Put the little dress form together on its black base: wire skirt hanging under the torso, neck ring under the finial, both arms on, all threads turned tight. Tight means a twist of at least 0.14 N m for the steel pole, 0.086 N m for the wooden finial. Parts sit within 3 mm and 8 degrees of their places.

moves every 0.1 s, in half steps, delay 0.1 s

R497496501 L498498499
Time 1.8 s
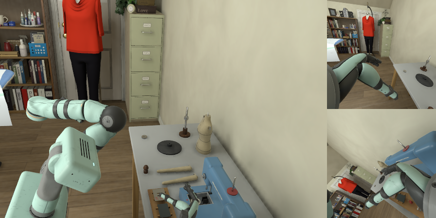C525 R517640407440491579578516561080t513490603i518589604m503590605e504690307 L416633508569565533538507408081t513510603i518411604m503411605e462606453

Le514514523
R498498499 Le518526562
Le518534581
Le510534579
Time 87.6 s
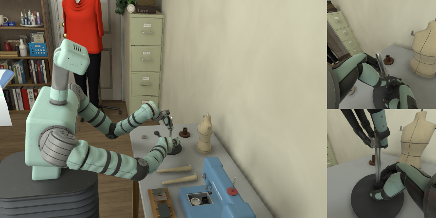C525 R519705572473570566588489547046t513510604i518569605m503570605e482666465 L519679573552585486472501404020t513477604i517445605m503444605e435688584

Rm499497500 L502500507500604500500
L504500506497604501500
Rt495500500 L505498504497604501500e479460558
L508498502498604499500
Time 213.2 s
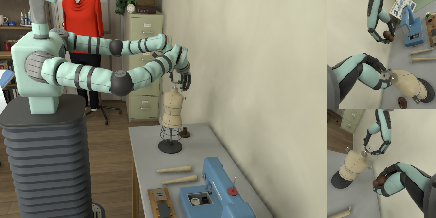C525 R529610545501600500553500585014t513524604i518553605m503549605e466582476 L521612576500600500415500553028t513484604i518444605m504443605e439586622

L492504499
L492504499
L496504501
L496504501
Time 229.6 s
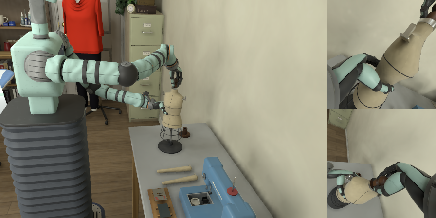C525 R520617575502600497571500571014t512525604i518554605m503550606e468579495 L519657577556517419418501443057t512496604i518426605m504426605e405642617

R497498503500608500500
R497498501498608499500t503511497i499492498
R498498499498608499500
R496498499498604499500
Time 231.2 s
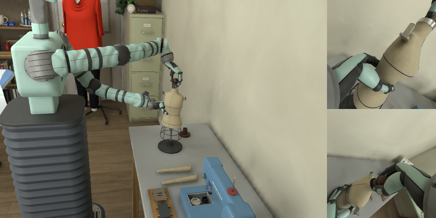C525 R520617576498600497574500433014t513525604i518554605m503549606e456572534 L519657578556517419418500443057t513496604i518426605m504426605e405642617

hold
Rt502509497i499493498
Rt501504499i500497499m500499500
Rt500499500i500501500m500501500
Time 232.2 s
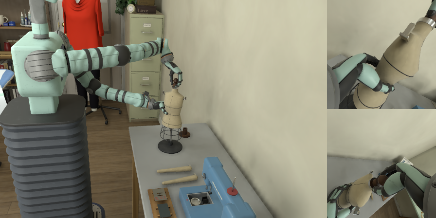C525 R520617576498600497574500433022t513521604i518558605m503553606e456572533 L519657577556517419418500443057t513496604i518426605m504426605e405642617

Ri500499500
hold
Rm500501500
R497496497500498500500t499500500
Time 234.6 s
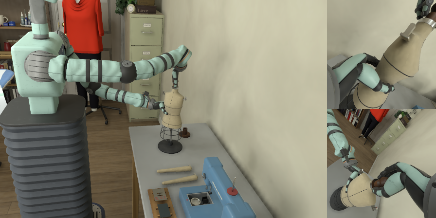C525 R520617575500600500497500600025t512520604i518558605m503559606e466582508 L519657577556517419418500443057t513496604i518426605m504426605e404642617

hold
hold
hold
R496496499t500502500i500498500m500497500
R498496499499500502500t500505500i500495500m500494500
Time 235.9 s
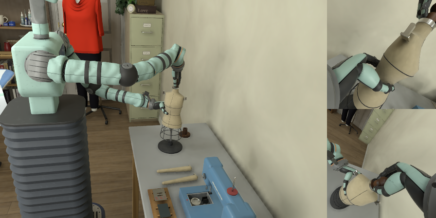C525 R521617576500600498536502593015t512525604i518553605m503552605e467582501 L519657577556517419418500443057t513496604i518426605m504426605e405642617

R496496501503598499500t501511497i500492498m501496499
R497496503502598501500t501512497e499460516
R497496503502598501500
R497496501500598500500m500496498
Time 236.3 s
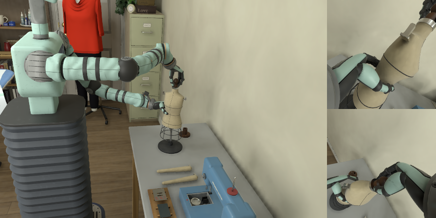C525 R521617576499600500593501536015t512525604i518553605m504552606e468573499 L519657577556517419418500443057t513495604i518426605m504426605e405642617

R498496499500598500500t502512497
R498496499500600500500
R496496499498600499500
R496496499498592499500
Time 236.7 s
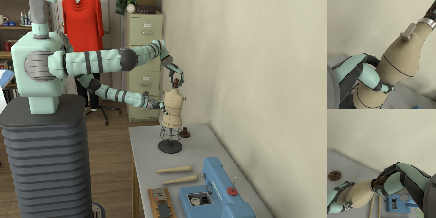C525 R521617576499600501596501472015t512525604i518553605m503552605e465570512 L519657577556517419418500443057t513495604i518426605m504426605e405642617

R494496498498558499500
hold
hold
R496496494
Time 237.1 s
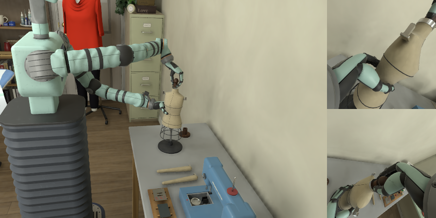C525 R521617576500600500581500441015t512525604i518553605m503552605e460570526 L519657577556517419418500443057t513495604i518426605m504426605e405642617

hold
hold
Rt501506499i499496499m500498500
Rt499500500i500499500m500499500
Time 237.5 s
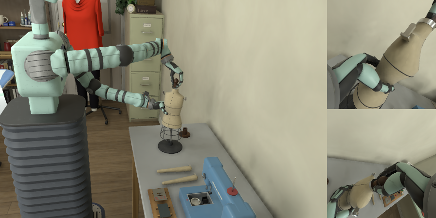C525 R521617576500600500581500441015t512525605i518553606m503552605e460570527 L519657577556517419418500443057t513495604i518426605m504426605e405642617

Rt500499500i500501500m500501500
Rt500499500i500502500m500502500
Rt500499500i500503500m500503500
Rt500498500i500503500m500503500
Rt501496500i500503500m500503500
hold
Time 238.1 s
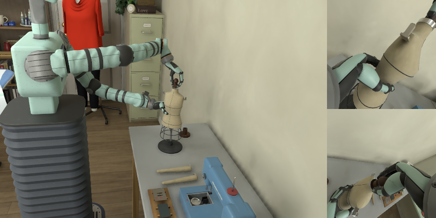C525 R521617576500600500581500441023t512521605i518557606m503556606e460570527 L519657577556517419418500443057t513495604i518426605m504426605e405642617

Rt500499500i500502500m500502500
Rt500501500i500501500
hold
Rm500501500
R496496499500478500500
R498496499500440500500
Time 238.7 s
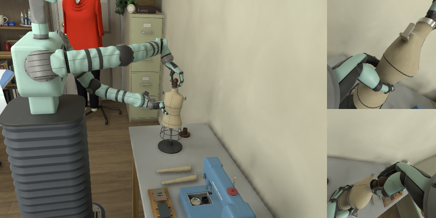C525 R521617576500600500581500441025t512520605i518559606m503558606e460570527 L519657577556517419418500443057t513495604i518426605m504426605e405642617

R497496497500412500500e534496406
R497498495502402501500
R497498497502400501500
R496496499502402501500
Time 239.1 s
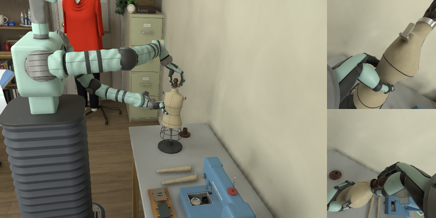C525 R521617576500600499600500495025t512520605i518559606m503558606e466570509 L519657577556517419418500443057t513495604i518426605m504426605e405642617

R496496499502402501500
R498496499502400501500
R498496499502400501500
R498498499502402501500
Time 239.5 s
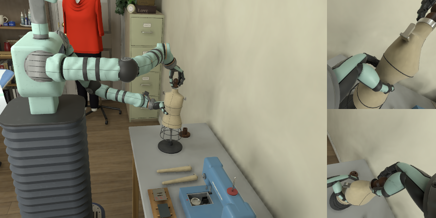C525 R521617576499600499577501564025t512520605i518559606m503558606e468577496 L519657577556517419418500443057t512495604i518426605m504426605e405642617

R498498499502402501500
R498496499502402501500
R496498501503424499500
R493498502501464498500
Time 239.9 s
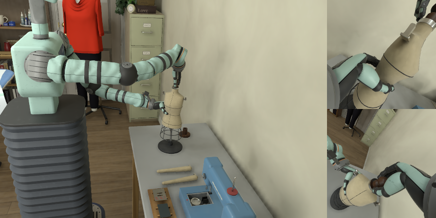C525 R521617575499600500513500599025t512520605i518559606m503558606e467581505 L519657577556517419418500443057t512495604i518426605m504426605e405642617

R494498500
hold
hold
R495496496500500500500
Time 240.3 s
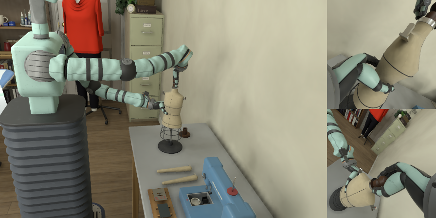C525 R521617576500600500497500600025t512520605i518559606m503558606e466580510 L519657577556517419418500443057t512495604i518426605m504426605e404642617

Rt500504500i500496500m500496500
Rt500506500i500493500m500494500
R494496500500498500500t500506500m500494500
Ri500493500m500494500
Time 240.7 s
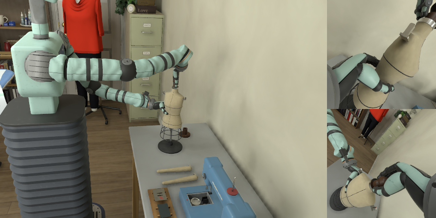C525 R521617576500600500497500600019t513523605i518555606m503555606e466580510 L519657577556517419418500443057t513495604i518426605m504426605e405642617

Rt500501499i500498499m500494499
Rt500504499i499496499m500498499
R497498497501508498500t501510498i499494498
R499496497499542497500t501515496i499491497m501498498
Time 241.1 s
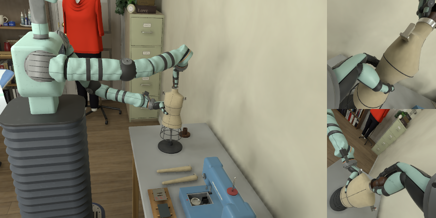C525 R521617576499600500496500600016t512523605i518553606m503550606e466580511 L519657577556517419418500443057t513495604i518426605m504426605e405642617

R497496497498578499500t501513497i500492498m501497499
R494496498502594501500t502513496i500491497e507488433
R494496498503598499500t502514496i499490497m500495498
R496496501502598501500t503515496
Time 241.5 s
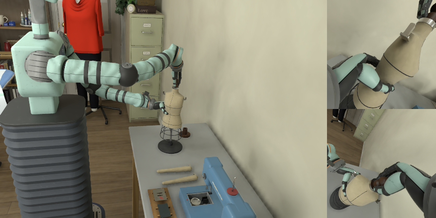C525 R521617576500600499544501590015t512525605i519552606m504551606e468581497 L519657577556517419418500443057t513495604i518426605m504426605e405642617

R497498503502598501500
R497496503500598500500
R497496501500598500500
R498496499500600500500
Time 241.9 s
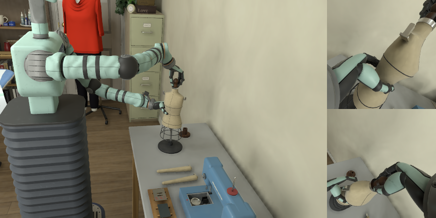C525 R521617576499600500593501537014t512525605i518552606m503551605e467573499 L519657577556517419418500443057t512495604i518426605m504426605e405642617

R499496497498600499500e480478596
R498496499498598499500
R496496499498592499500
R494496500498558499500
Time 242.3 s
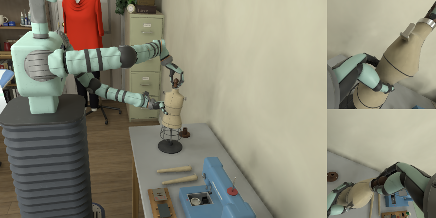C525 R521617576500600501590501456014t512525605i518552606m503551605e461569523 L519657577556517419418500443057t513495604i517426605m504426605e405641617

hold
R494496494500504500500
hold
hold
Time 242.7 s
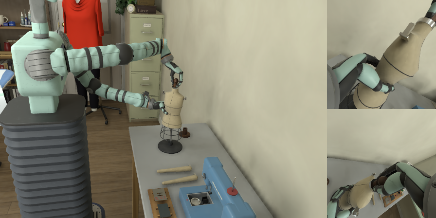C525 R521617576500600500581500441014t512525605i518552606m503551605e459569527 L519657578556517419418500443057t513495604i518426605m504426605e405642617

R496496499
hold
Rt501508498i500495498m500498499
Rt500501500i500499500m500499500
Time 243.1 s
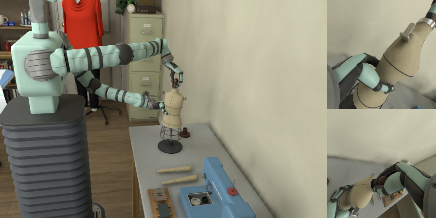C525 R521617576500600500581500441014t512525605i518552606m503551605e459569527 L519657577556517419418500443057t513495604i518426605m504426605e405642617

Rt500499500i500501500m500501500
R497496497t500499500i500502500m500502500
Rt500498500i500502500m500503500
Rt500498500i500503500m500503500
Rt501496500i500505500m500505500
Rt501498499i500503499
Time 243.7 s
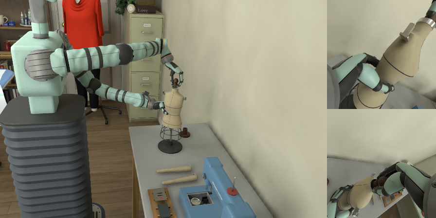C525 R521617576500600500581500441021t512521605i518556606m503555606e459569527 L519657577556517419418500443057t513495604i518426605m504426605e405642617

hold
Rt500501500
Rt500501500
hold
R496496499500478500500
R496496499500438500500
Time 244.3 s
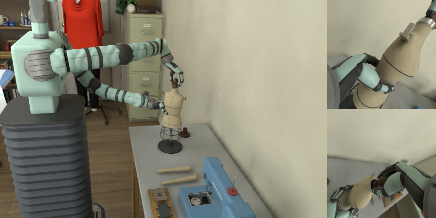C525 R521617576500600500582500443025t513520605i518558605m503558606e459569527 L519657577556517419418500443057t513495604i518426605m504426605e405642617

R497498495500412500500
R497496495502402501500
R497496497502402501500
R496496499502402501500e514522431
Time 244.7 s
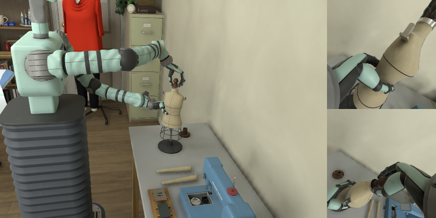C525 R521617576500600499600500504025t513521605i518558605m503558606e466569509 L519657577556517419418500443057t513495604i518426605m504426605e405642617

R497498501500402500500
R497496501502400501500
R498496499502400501500
R499498497502402501500
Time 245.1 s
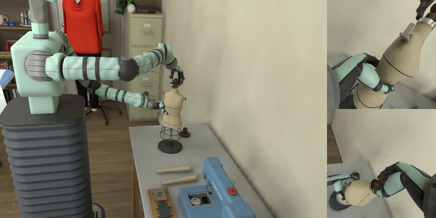C525 R521617576500600499570501571025t513521605i518558605m503558606e468575496 L519657577556517419418500443057t512495604i518426605m504426605e405642617

R497498497502404501500
R498496499502402501500
R496498501502422501500
R491500501500464500500
